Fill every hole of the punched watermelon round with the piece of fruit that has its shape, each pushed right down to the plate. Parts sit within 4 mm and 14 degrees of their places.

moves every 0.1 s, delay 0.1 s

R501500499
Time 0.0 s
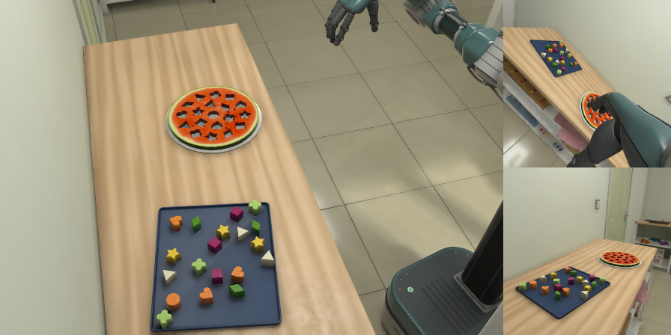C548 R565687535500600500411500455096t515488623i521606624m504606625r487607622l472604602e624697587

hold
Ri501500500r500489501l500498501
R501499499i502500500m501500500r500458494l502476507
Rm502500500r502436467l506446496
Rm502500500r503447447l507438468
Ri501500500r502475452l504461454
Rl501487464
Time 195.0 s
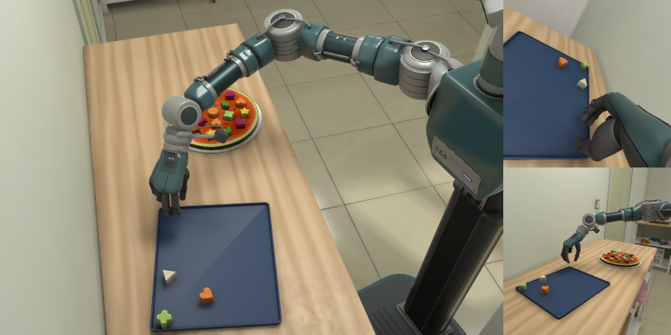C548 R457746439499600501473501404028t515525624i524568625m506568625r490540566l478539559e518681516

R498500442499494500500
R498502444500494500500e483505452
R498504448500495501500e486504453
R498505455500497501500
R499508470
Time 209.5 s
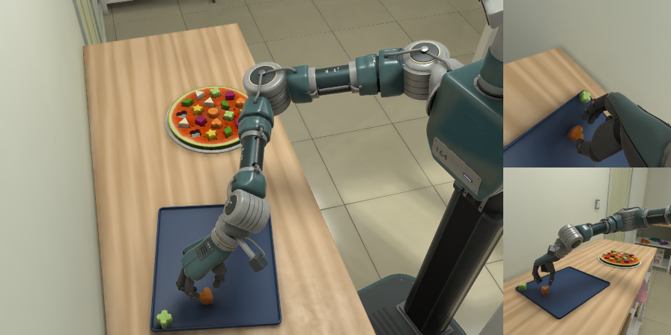C548 R477751391500600500409500458033t514523624i523571625m506571625r490541566l478539559e511690485

hold
hold
R501503499
R501507499
R502511500
R501512500500501501500
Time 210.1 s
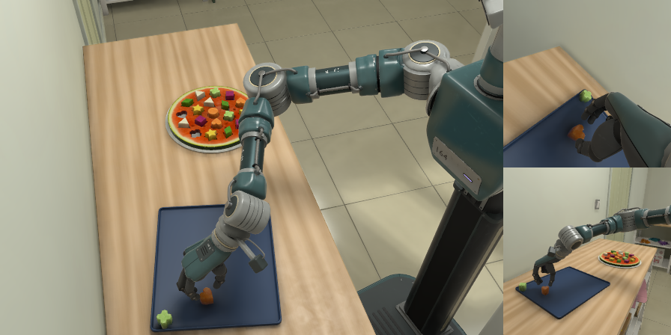C548 R477753391500600500409500459033t514523624i523571625m506571625r490541566l478539559e511691485

R501511500
R502509499
hold
R501501500
hold
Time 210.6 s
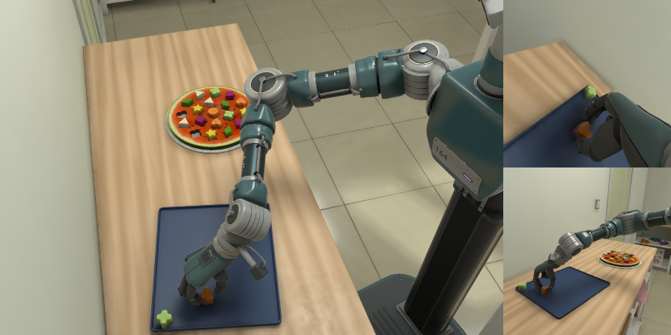C548 R477758391499600500409499459033t514523624i523571625m506571625r490541566l478539559e512694484

hold
Rt501503500i500497500m500497500
Rt501505500i500495500m500495500
hold
Rt500505500i500495500m500495500
Rt500504500i500495500m500495500
Rt500499500i500495500m501500500
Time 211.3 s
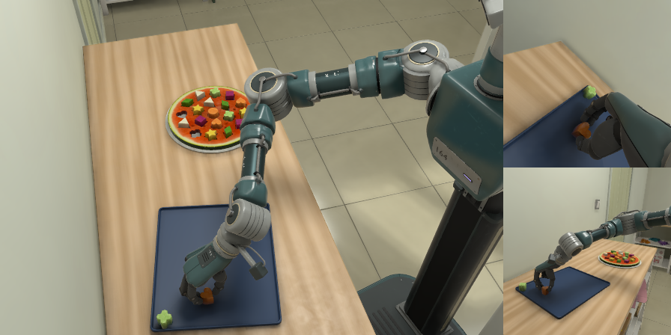C548 R477758391499600500409499459024t515527625i523565626m506566625r490541566l478539559e512694484

Rt500503499i500499499m500499499
Rt501509498i500498499m500497499r500500498l501500499
Rt501511498m500496499r500500497l501500497
Rt501508498m500497499
Ri499496499m500496498r500500497
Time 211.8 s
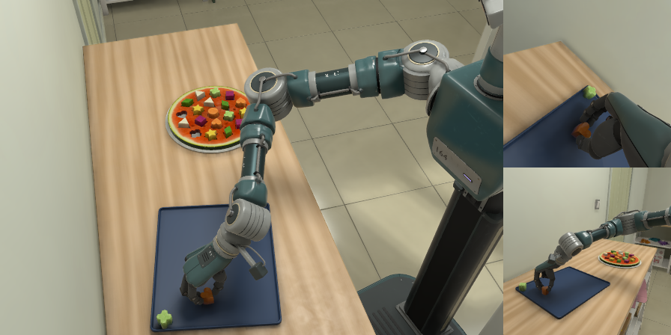C548 R477758391499600500409499459021t515528624i524564625m506565626r490541565l479539558e512694484

Rr500500497l500500498
R501498499t500507498l500500498
R501493499r500500497l500501498
R501485500t500508498r500500497l501501498
R501475505t501508498l500501498e497485507
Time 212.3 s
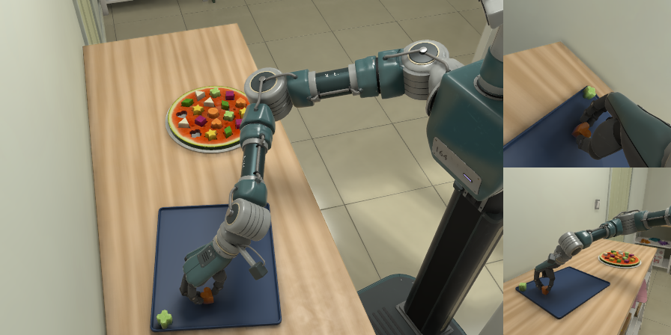C548 R477756391499600500409499459021t515528624i523564625m506565625r490540560l479540554e511692484

R500469512r500501497l500501498
R496473528500502500500
R493482544500504500500t501509498i499496499m500496499l500501498
R492490552500505500500r499501499
R492495553500505499500e512491544
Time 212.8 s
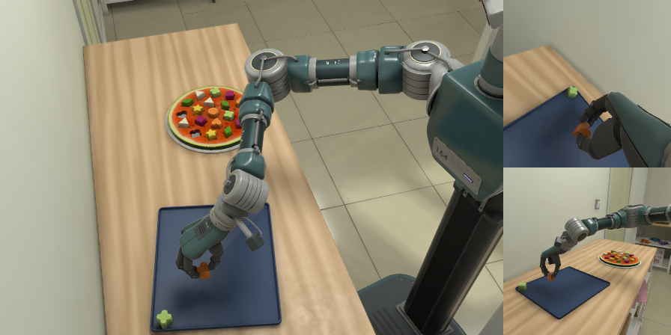C548 R474744405499600499407499463021t515529624i523564625m506565625r490541557l478541551e513686501

R492498552500505499500e514490542
R491498552500505500500
R491499553501506500500
R491499553501506500500
R492500552500506500500
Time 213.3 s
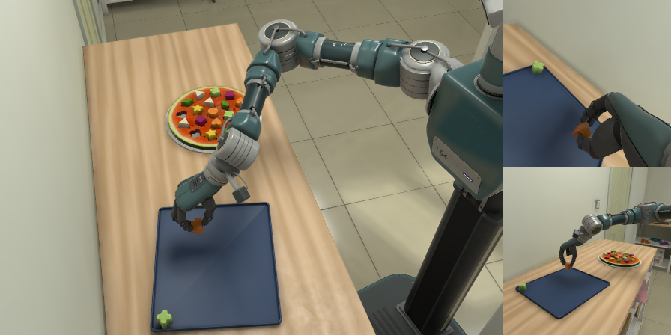C548 R469743431500600499404499471021t515529624i523564625m506565625r490542556l478542551e520682518

R492500552500505500500
R491499553500505500500
R491499553501506500500
R492499553501506500500
R491499552500506500500
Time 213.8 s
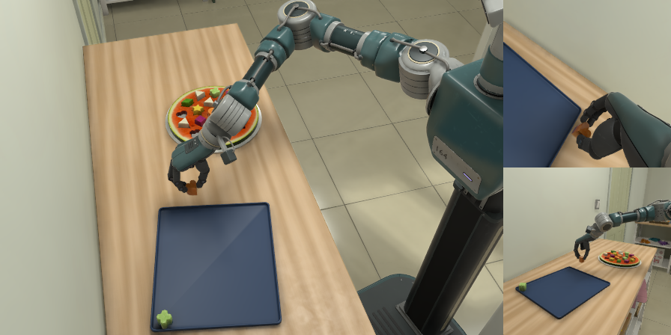C548 R463743462500600500402500483021t515529624i523564625m506565625r490542556l478542551e534678537

R491499553500506500500
R491499553500506500500
R492499553500505501500
R492499552501505501500
R492499553501506500500
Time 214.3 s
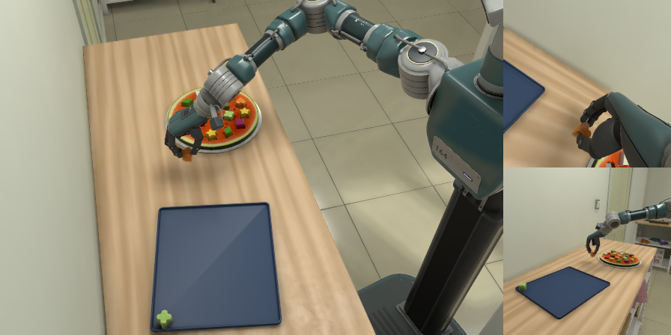C548 R458743491500600500400500493021t515529624i523564625m506565625r490542556l478542551e545673547

R491499552500506500500
R491499552500506500500
R492500552500506500500t500509498i500495498m500495498r500501499
R492501552500505501500
R491502552500505501500
